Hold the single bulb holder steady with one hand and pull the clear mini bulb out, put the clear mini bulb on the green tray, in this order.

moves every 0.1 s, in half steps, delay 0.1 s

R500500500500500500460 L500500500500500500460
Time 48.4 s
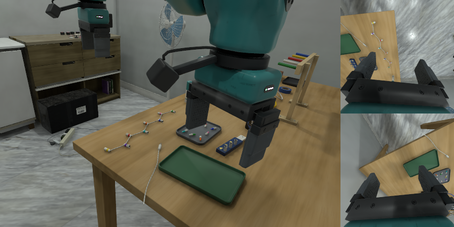C527 R524546316500600500441500581094 L452537408501600500441501580094

R499504504504500501460 L507506496500496500460
R499508510511498504460 L517514491500488500460
R497516522519498506460 L533530481500480500460
R496522532525496508460 L549546471500474500466
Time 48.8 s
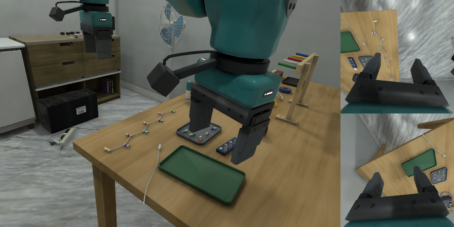C527 R523547317498600505441494580069 L454539406501600500436501577069

R496530541528496511460 L561558464500472500500
R497532543530496511467 L564564463500472500500
R497532543531496509500 L563566465500472500500
R495532543529496509500 L564566463500472500500
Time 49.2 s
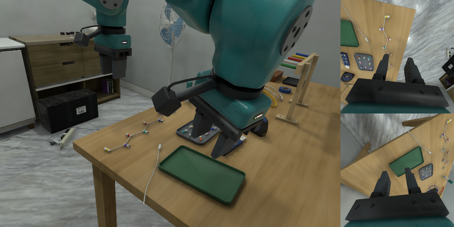C527 R522554326490596526439474575033 L467552399500600500421501561040

R495532543528496511500 L566566464500472500500
R495532543530496511500 L565566465500470500500
R496530541531496509500 L563566465502470501500
R496532541531496509500 L564566463502472499500
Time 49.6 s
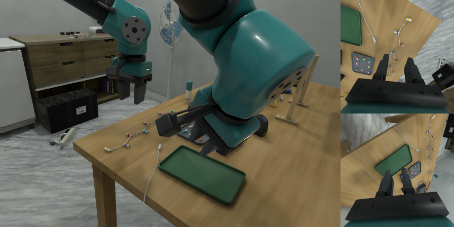C527 R521560334483589543440456567022 L480565392500600499411500545040

R495532543531496509500 L566566464501472498500
R496532541528496511500 L562564467500472500500
R497530537526496510500 L556560469500474500500
R497526530523496507500 L546550474500478500500
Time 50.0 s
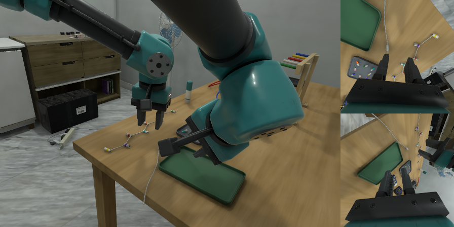C527 R520568345474574562443437552022 L496581383499600500402499522040

R497518522515498505500 L532538483501484498500
R500512515509498505500 L517526491501492498500
R498504508 L507510498500496500500
R499504504502500501500
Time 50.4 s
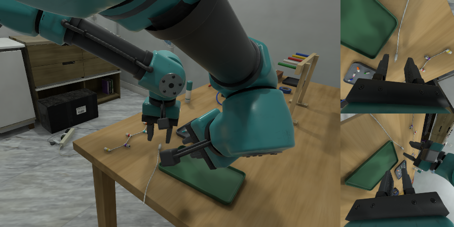C527 R520571349471567569444430544022 L501588380500600500401500512040

hold
L500500500
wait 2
L500500500500500500484
L500508500
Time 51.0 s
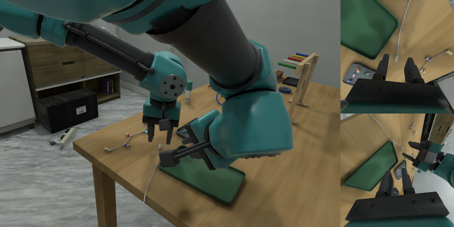C527 R520572349471566569444429544022 L502588380500600500401500511040

L500518500
L499530502
L499538502
L500536500500498500500
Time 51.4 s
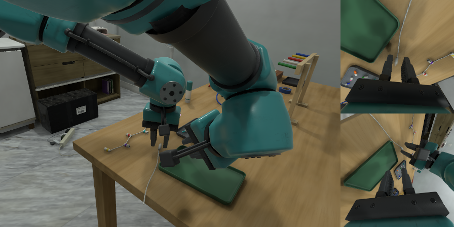C527 R520572349471566569444429544022 L502593380500600500401500511024

L500526500
L500516500
L500508500
hold
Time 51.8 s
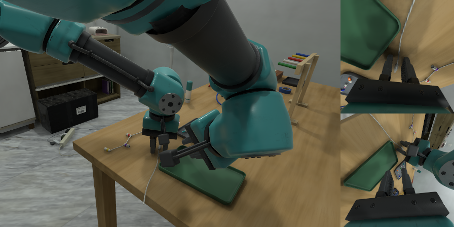C527 R520572349471566569444429544022 L502598380500600500401500510024

L500500500500500500476
hold
hold
hold
hold
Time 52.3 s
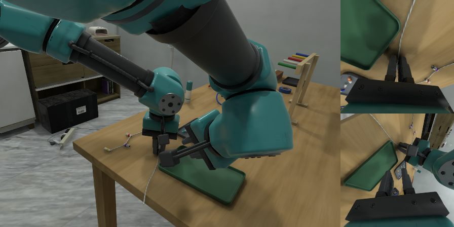C527 R520572349471566569444429544022 L502598380500600500401500510009

hold
hold
L500492500501502498500
L500482500499506496500
L500468500497512489500
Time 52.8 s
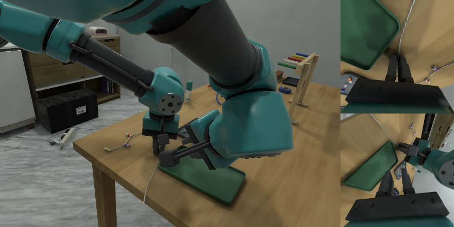C527 R520572349471566569444429544022 L502598380500600500401500511008

L498458499496520480500
R498500506 L496456499493524475500
R498502514 L498462501493524475500
R494504525 L498476501493526475500
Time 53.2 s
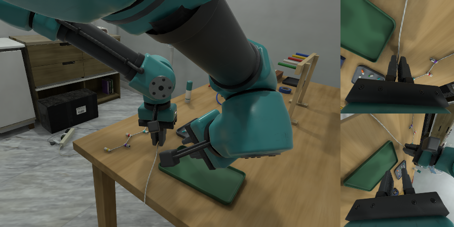C527 R520572350471566569444429544022 L501590380513599497404514524008

R491506535 L496490499492526477500
R491508543 L496498501492524477500
R492508546 L496498501495524475500
R490508547 L498500499495526475500
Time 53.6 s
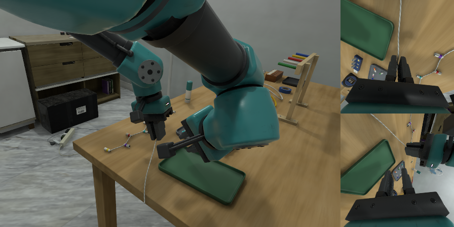C527 R518573357471566569444429544022 L501586380530595488414532540008

R490508545 L498500499493526475500
R490508545 L498502501492524477500
R490506547 L496500499492526477500
R490508545 L496502499492526477500
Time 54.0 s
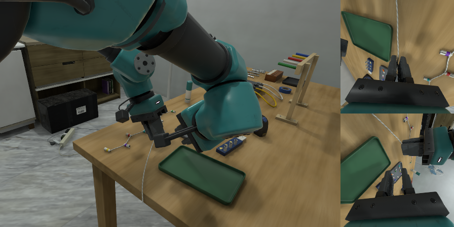C527 R516575366471566569444429544022 L500586380542588479429547552008

R490508545 L496502501493526475500
R490506545 L496502499493526475500
R491506543 L498500501493526475500
R493506538 L498500501494524477500
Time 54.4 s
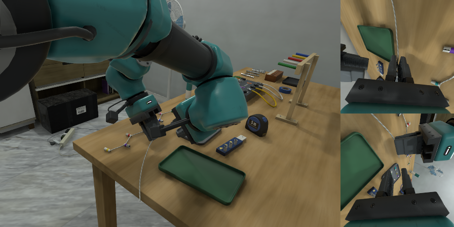C527 R514576377471566569444429544022 L499587380553577464452562562008

R493506529 L498500501496520480500
R497502518 L498500499496516484500
R496502511 L499502502497510491500
hold
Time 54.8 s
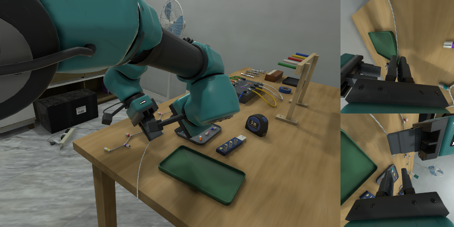C527 R512578383471566569444429544022 L499587380557567453472570566008

hold
hold
hold
R502500501
hold
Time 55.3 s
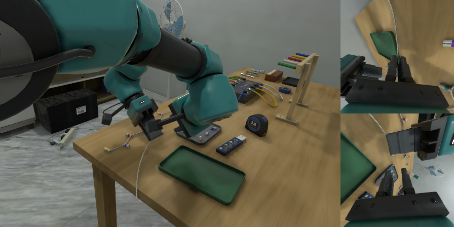C527 R512577384471566569444429544022 L499587380558566452474571566008

hold
hold
R496508505
R495516511
R488528517
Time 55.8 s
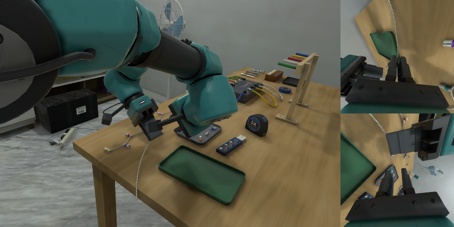C527 R512579385471566569444429544022 L499587380558566452474571566008

R483536520
R480532517
R483524507
R487514500
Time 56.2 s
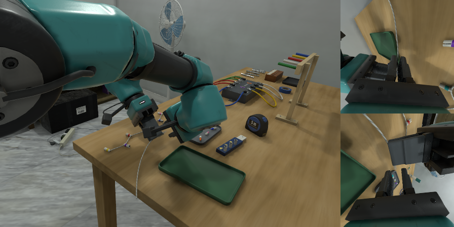C527 R509585388471566569444429544022 L499587380558566452474571566008

hold
R498500499
hold
R500500500500500500495
hold
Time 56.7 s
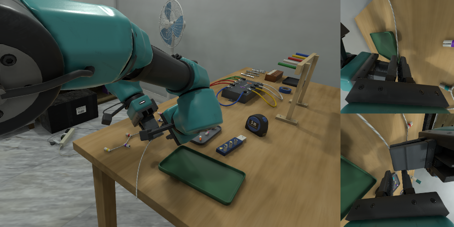C527 R507587388471566569444429544022 L499587380558566452474571566008

R500500500500500500495
R498500499500500500495
R500500500500500500495
R500500500500500500496
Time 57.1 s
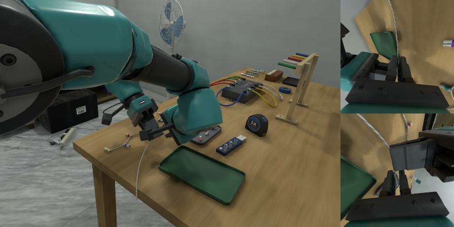C527 R507586388471566569444429544012 L499587380558566452474571566008

R500500500500500500497
R500500500500500500497
hold
hold
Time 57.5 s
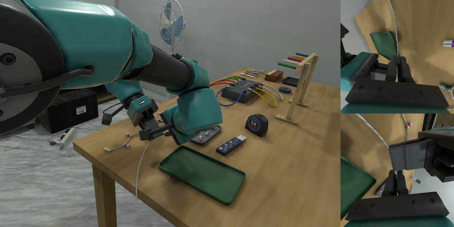C527 R507586388471566569444429544005 L499587380558566452474571566008

R502500501
R505498504
R512496508
R521494515
R521494515
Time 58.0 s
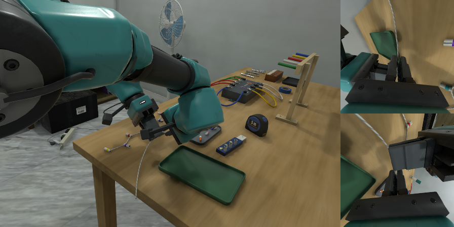C527 R507586389470566569444429544005 L499587381558566452474570566008

R514496510
R509496505
hold
hold
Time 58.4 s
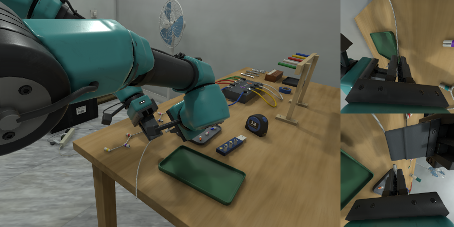C527 R511585391471566569444429544005 L499587380558566452474571566008

hold
R504500495492500498500
R510500486483502493500
R519500472476504490500
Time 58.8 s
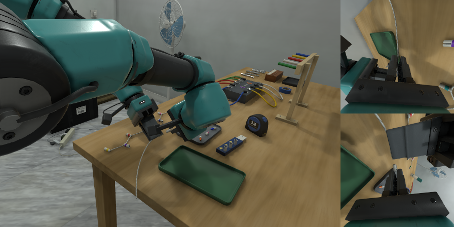C527 R512585390472569567443432546005 L499587380558566452474571566008

R525500460470504489500
R531500455466504488500
R533500454466506488500
R534506450468506488500
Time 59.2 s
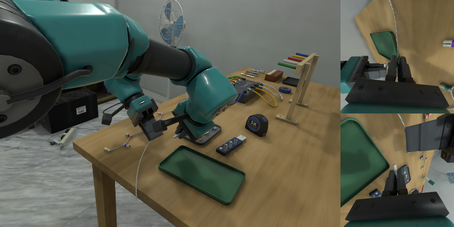C527 R518585382480584550440449562005 L499587380558566452474571566008

R532508449468506488500
R532516449466504488500
R532524449466504488500
R532530451466506488500
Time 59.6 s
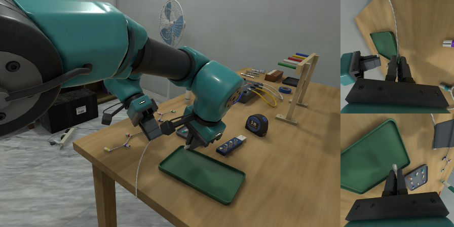C527 R525587371490595529439471574005 L499587380558566452474571566008

R530532457468506488500
R523532467470504489500
R513528479476502490500
R505518491483502493500
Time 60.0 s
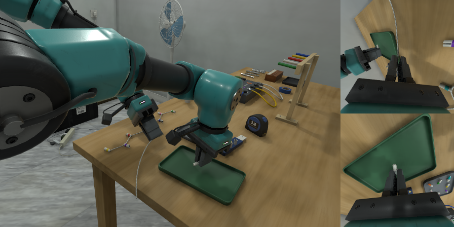C527 R530593363498600509440491579005 L499587380558566452474571566008

R503512497491502495500
hold
R500502500498500499500
hold
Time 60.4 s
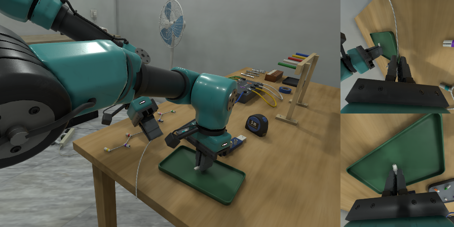C527 R531596362502600501441500580005 L499587380558566452474571566008

hold
hold
R500508500500500500504
R500514500
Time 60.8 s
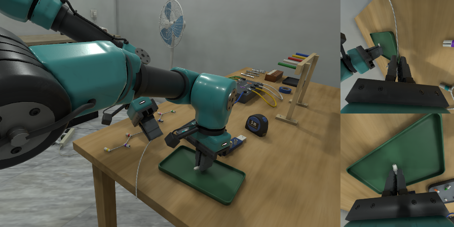C527 R531596362502600501441500580005 L499587380558566452474571566008

R500518500
R500514500500500500521
R500510500
hold
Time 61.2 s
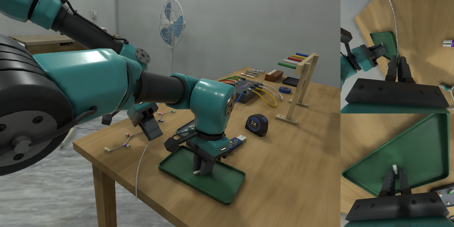C527 R531599362502600501441501580018 L499587380558566452474571566008

hold
R500498500
R501488498 L500500500502494507500
R502474492 L500500500504486514500
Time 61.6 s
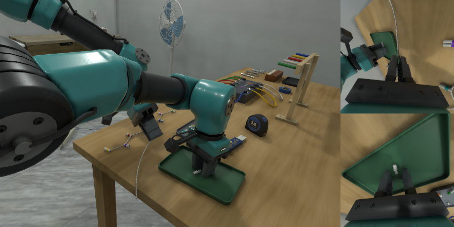C527 R531599362502600501441501580026 L499587381557567452473570566008

R512454474 L501498498506480521500
R522438456 L502498501507476525500
R530430436 L502498501508474528500
R533434426 L502498501508472528500
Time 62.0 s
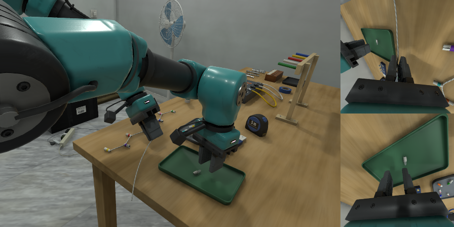C527 R534589355502600501441501580026 L499587380552577464453562563008

R537448421 L502500501508472528500
R536466423 L502500501508472528500
R531482432 L502500501508474528500
R525494447 L502500501508474528500
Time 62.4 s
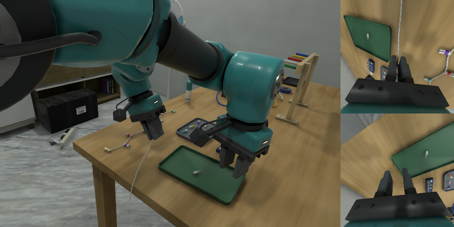C527 R542579338502600501441500580026 L500586380541588478429546553008

R516500469 L504500501508472528500
R506502487 L502502501508472528500
L501508502508474528500
R501498498 L504514501508474528500
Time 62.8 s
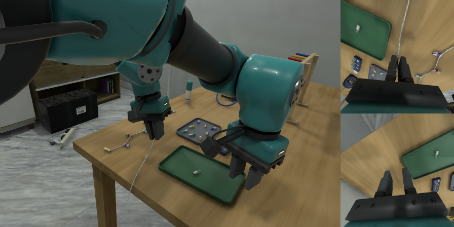C527 R545579332502600501441500580026 L500587381525596490412527539008

L502522501508472528500
L502528501509474526500
L502530501506478521500
L502532499505482518500
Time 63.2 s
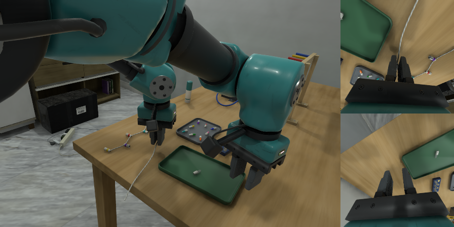C527 R545578332502600501441501580026 L501592381506600498403506522008

L501528498
L501524498501498502500
L499516502
L500510500500500500516
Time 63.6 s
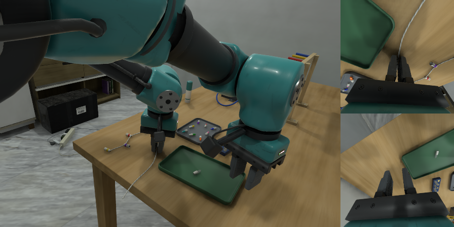C527 R545578332502600501441501580026 L501597381500600500401500516008

L500504500
hold
L500500500
L500496500
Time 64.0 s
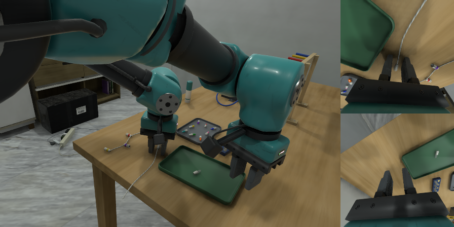C527 R545578332502600501441501580026 L501598381500600500401500516024

L500480500
L500458500
L500430500
L500412500
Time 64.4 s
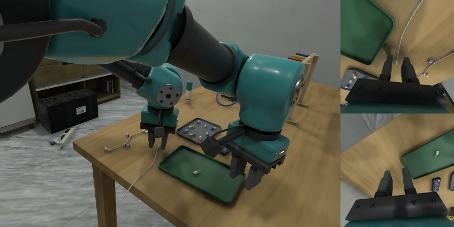C527 R545578332502600501441501580026 L501592381500600500401500516024

L502422501
L500446500
L500474500
hold
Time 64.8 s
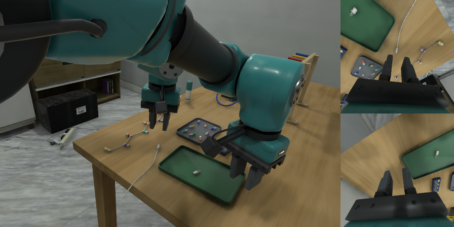C527 R545578332502600501441501580026 L501577381500600500401500516024

hold
hold
hold
hold
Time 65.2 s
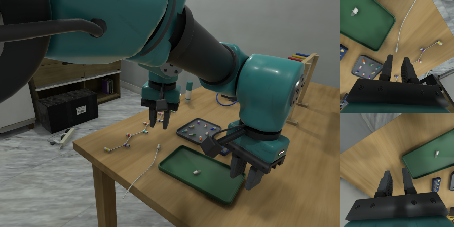C527 R545578332502600501441501580026 L501577381500600500401500516024

hold
hold
hold
hold
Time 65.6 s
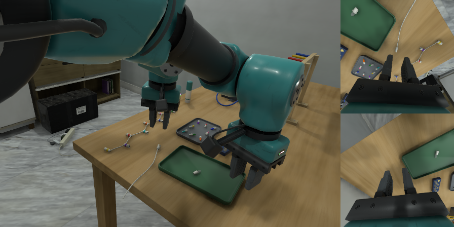C527 R545578332502600501441501580026 L501577381500600500401500516024

done
